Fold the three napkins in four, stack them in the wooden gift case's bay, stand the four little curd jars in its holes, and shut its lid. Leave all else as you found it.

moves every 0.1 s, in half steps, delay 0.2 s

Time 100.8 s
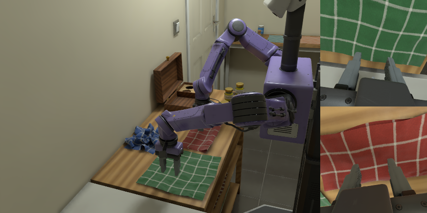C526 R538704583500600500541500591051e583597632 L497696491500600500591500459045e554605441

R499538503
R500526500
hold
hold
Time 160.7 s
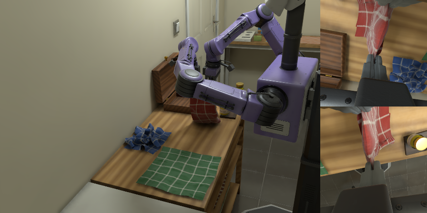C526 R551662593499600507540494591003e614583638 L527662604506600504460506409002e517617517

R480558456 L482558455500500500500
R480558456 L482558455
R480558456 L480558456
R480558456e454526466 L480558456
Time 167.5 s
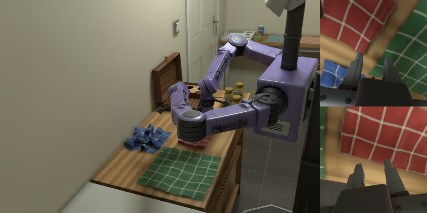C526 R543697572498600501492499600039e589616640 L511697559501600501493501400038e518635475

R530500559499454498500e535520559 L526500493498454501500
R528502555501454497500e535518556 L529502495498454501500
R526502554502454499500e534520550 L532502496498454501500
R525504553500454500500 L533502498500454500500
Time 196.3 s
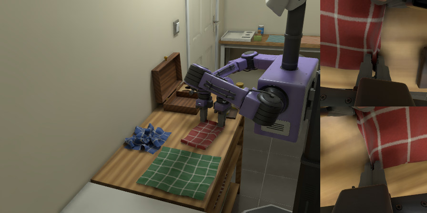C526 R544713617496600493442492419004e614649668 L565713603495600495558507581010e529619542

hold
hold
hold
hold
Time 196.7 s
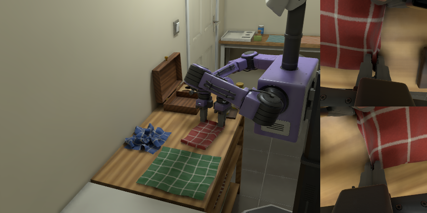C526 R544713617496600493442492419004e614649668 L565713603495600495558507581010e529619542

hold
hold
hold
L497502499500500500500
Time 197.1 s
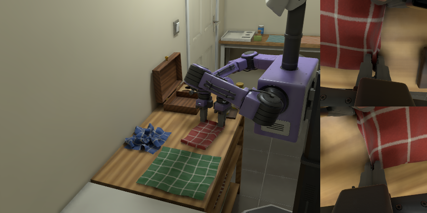C526 R544713617496600493442492419004e614649668 L565713603495600495558507581010e529619542

L495502496498500501500
L494504494
L496506493497502502490
hold
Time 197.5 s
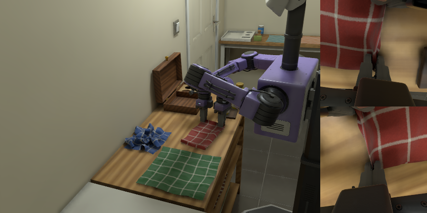C526 R543713617496600493442493419004e614649668 L565713603494600495558508581010e529619542

hold
hold
hold
hold
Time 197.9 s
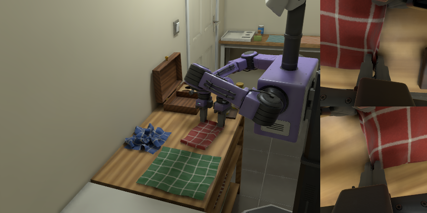C526 R543713617496600493442492419004e614649668 L565713602494600494558509581009e529618543

hold
hold
hold
R498504501 L498500497
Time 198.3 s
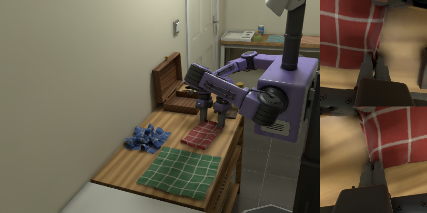C526 R543713617496600493442492419004e614649668 L565713602494600494558509581009e529618543

R498500501 L498496497
R498492501 L498490497
R498486501 L502484499
R500480500 L502480499
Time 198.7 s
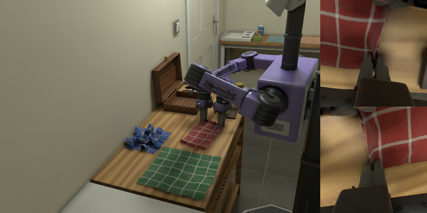C526 R543713617496600493442492419004e614648668 L564713602493600494558509581009e529618543

R500478500 L502478499
R500478500 L502480499
R498482501 L500482500
R498488501
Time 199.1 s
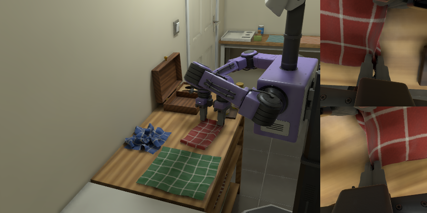C526 R543710617496600493442493419004e614646668 L564710602493600493558509581009e530616542

hold
hold
hold
hold
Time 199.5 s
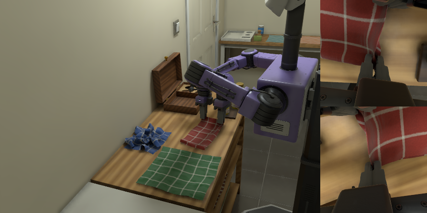C526 R543708617496600493442493419004e614645668 L564708602493600493559509581009e530615541

hold
R500500500
hold
hold
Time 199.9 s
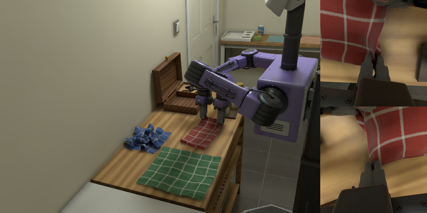C526 R543708617496600493442493419004e614645668 L564708602493600493558509581009e530615541

hold
hold
hold
R496490497 L500490496e493502492
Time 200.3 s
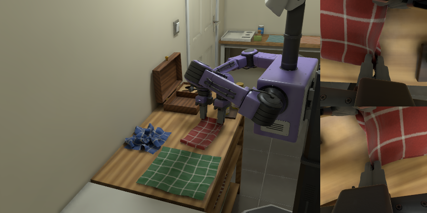C526 R543708617496600493442493419004e614645668 L564708602494600493558509581009e530615541

R493480492 L495480491502500499500e491494484
R490464485500500500500 L492466486e490482474
R487452480499500498500 L487454480e491472466
R485440476 L485442476503500501500e491464459
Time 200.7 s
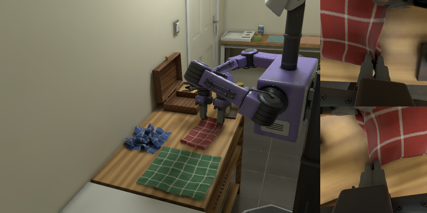C526 R543706617496600493442492419004e613644668 L564706602494600494558509581009e529614539

R482432476 L483434473e490462453
R481428474499500498500 L480430472e490460449
R481426474 L480428472e492462448
R481424474499502498500 L482426471500502500500e494464448
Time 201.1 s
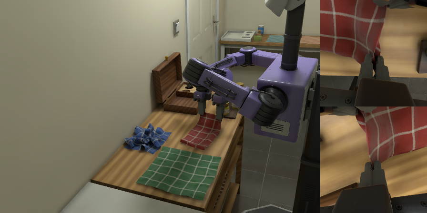C526 R540697613497600493441493419004e609639666 L561697598493600495558508581009e527608532

R482424476 L481426474e498462446
R483422477499504498500 L484424475503504501500e499466448
R484422479499504498500 L482424476e501468449
R484422479499506498500 L482424476501506502500e502470451
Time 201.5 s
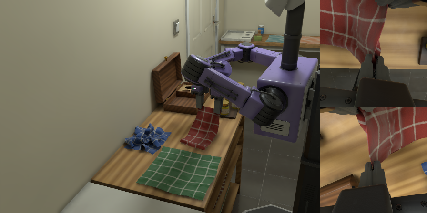C526 R537686609498600492441493420004e606632663 L558686594493600496559507580009e526602524

R485422481499506498500 L482424476500506500500e505470451
R486422483499506498500 L483424477500508500500e507472455
R486422487500508500500 L484424479500508500500e506474458
R489422492500510500500 L482422485499510503500e507476464
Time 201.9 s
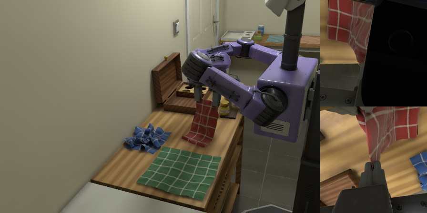C526 R535673606499600492438493422004e603625660 L555674590493600498561506579009e526598516

R491422500500514500500 L483422489499514503500
R494422510498518501500 L484422500499518503500
R498424522498522501500e514460497 L484424509499522503500
R502428533497526502500 L484428520499526503500
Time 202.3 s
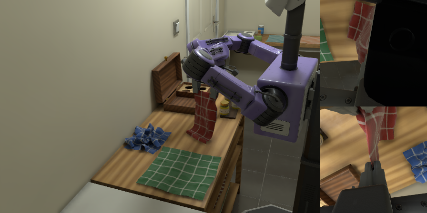C526 R533661605499600492434493425004e602617657 L552661588492600498566507575009e528594511

R508434544497528502500 L486434528497528504500
R510440551497530502500 L486440537497530504500e510494526
R512448559497532502500 L489448543498532505500e509500534
R517454564497534502500 L489454547498534505500
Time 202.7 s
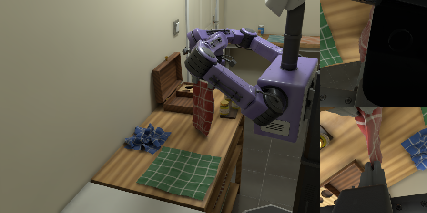C526 R533650610496599490424491436004e607612658 L550650591490599499576508565009e530592512

R519460567497534502500 L491460550500534504500
R522464568497536504500 L493464554500534504500
R525468566497536504500 L498470554501536506500
R527472565497536504500e552496528 L499474556501536506500
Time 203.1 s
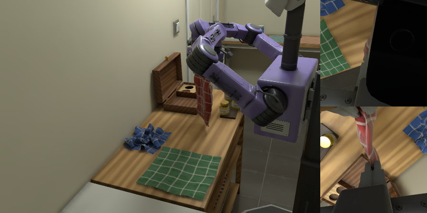C526 R536644619493599489415489448004e612609661 L548643597488599500585511552009e531592517

R529476564498536505500 L501478555501536506500
R530480563498534505500 L501482556503536505500e505518545
R532484562500534504500 L503486555504536507500e504520544
R534488561500534504500 L506488556504536507500e505522543
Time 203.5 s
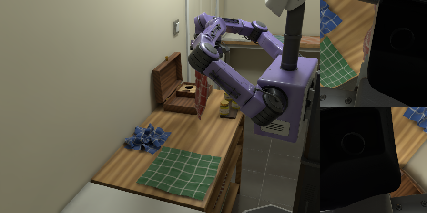C526 R540638630488599490406486468004e623608666 L548638607485599503594513532009e533593526

R536492560500536504500 L506490556504534507500e507522542
R537494559500536504500 L508494555506534506500
R539496558500534504500 L509496557506536506500
R540498556500534504500 L510498556506536506500
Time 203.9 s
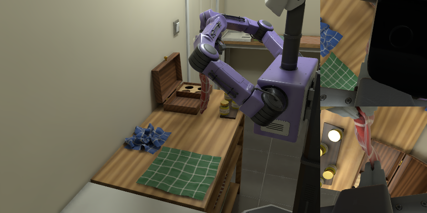C526 R545637639484598492403483484004e629608669 L549637615483598507597516516009e534596531

R542500555501534506500 L510498556506536506500
R542502555501534506500 L513500557506534506500
R543502556501534506500 L513502557506534506500e510532543
R543502556500534504500 L513502557506536506500e511532540
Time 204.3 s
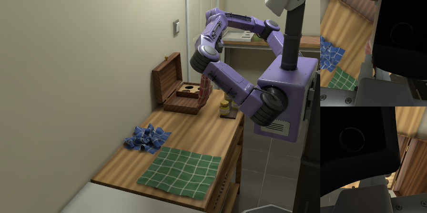C526 R552636649479598496402480505004e641609672 L550636625482597514598519495009e536600539

R542502555500534504500 L510502556506536506500e511534540
R541502553500532504500 L511502553507534505500
R538502548500530504500 L511502549507530505500
R531500540502526503500 L508502539506524506500
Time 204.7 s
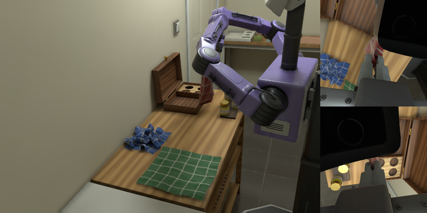C526 R558637657476597500405477520004e648611673 L552637633482596519595522479009e538604544

R524500530502520503500 L508502530505518504500
R515500519 L503500519502512503500
hold
hold
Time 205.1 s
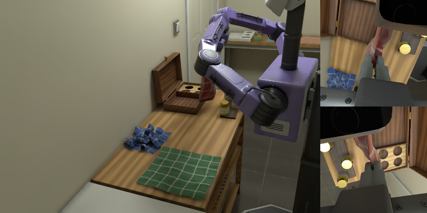C526 R563637664474596504410474535004e656614674 L554637640483595525590525465009e540607549

R501500502 L499500498500500500500
hold
hold
hold
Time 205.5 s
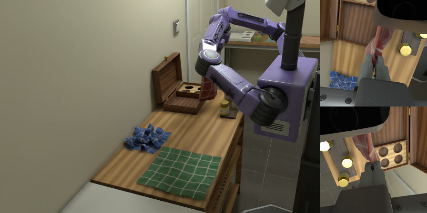C526 R564637664474596505411474536004e656614674 L554637641483595526590526464009e540607549

hold
hold
hold
hold
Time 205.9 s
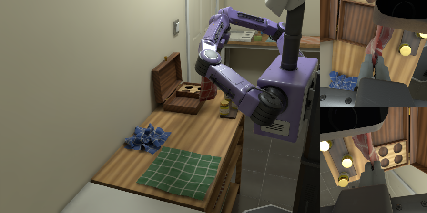C526 R564637665474596505411474536004e656614674 L554637641483595526590526464009e540607549

hold
hold
hold
hold
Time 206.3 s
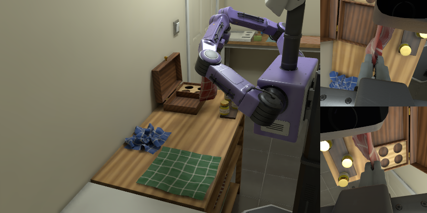C526 R564637665474596505411474536004e656614674 L554637641483595526590526464009e540607549

hold
hold
R500506500 L498504497
R498514501 L498512497
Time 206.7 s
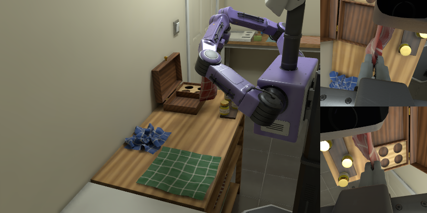C526 R564637665474596505411474536004e656614674 L554637641483595526590526464009e540607549

R496526500502502499500 L495522496
R493534499e497518506 L493530495
R488542500 L487536498
R481546503 L479540500
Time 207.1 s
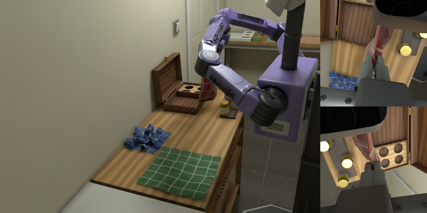C526 R564639665474596505411474536004e656615675 L554639641483595526589526464009e539609549

R473542508501500502500 L471538505502500503500e484526500
R462536514502500503500 L462532510503500505500e487526501
R454526516504500507500 L454524512502498508500e490524503
R449520519504500507500 L449516515502498508500
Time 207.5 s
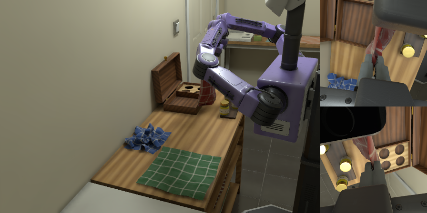C526 R561646665474596505411474537004e654618676 L551645642483595526589526464009e537612549

R447514520505500509500 L445512517502498508500
R446512523504500507500 L443510518502498508500
R446510523503500510500 L443510518502500508500
R446510523503500510500 L444510519503500510500
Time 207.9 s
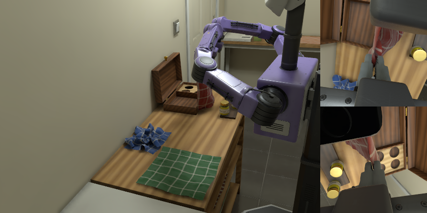C526 R553649668470595507412470536004e649618676 L544648644479594527588530464009e537615550

R446512523505500509500 L444512519505500509500e498516505
R446512523505500509500 L444512519505498509500e499518507
R446514523506500510500 L445514517505498509500e498518505
R445516521506500510500 L445516517504498511500e500516509
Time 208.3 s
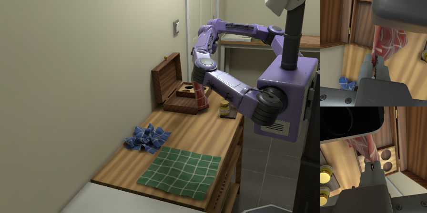C526 R545651672466594508413466536004e644618676 L535650648475592529587535464009e537617551

R448518522504500511500 L445516517504498511500
R448518522504500511500 L445518517505498513500
R448520522505500513500 L445518517505500513500
R448520522507500512500 L445518517505500513500
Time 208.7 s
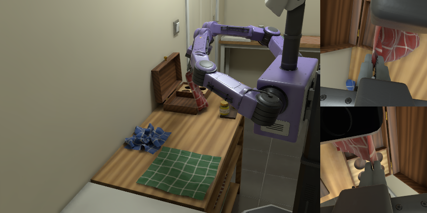C526 R537653675461592510415460535004e640619675 L527652651470590531585540466009e537620552

R449522524507500512500e472520499 L446520518504500511500
R451524523506500510500 L448522517504498511500
R453528522506500510500 L450526516504498511500
R454530521506500510500 L451530515504498511500
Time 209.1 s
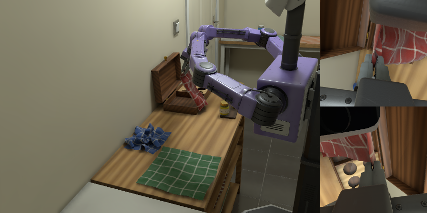C526 R529656678456589513418454534004e635621675 L519655654465587533582546466009e538622553

R458534519506500510500 L455534514504498511500
R461538517504502511500 L458536512503500510500e500524504
R465542515504502511500 L462540510505500509500e495528503
R467546514503500510500 L464544509505500509500
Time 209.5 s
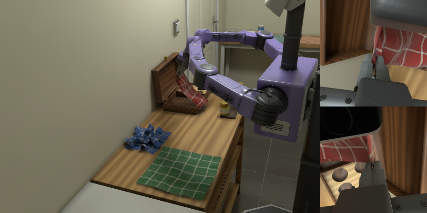C526 R522661681451586515420449532004e632624675 L512660657460585535580551468009e539624555

R471548514505500509500 L465546508505498509500
R473550513504500507500 L470548508502498508500
R477552513504500507500 L473548506502498508500
R481552511504500507500 L478550505
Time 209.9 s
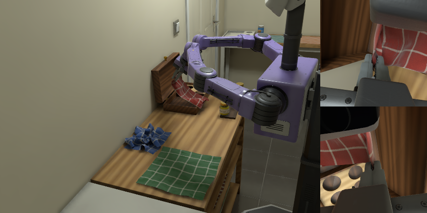C526 R517668683447583516423445532004e629627675 L507667659456582537577555469009e538629555

R483550510 L480548504503498505500
R484546509503500505500e491526500 L481544503503498505500
R488538507 L482536501e499522503
R491530505 L486528499
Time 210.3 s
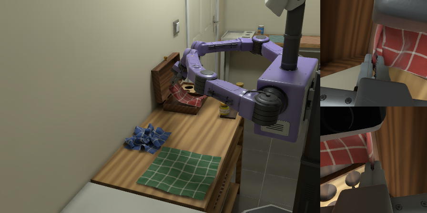C526 R513676685444581517425442531004e628630675 L504675661454580538575558469009e539632556

R496518505 L490518499501500502500
R497510504503502501500
hold
hold
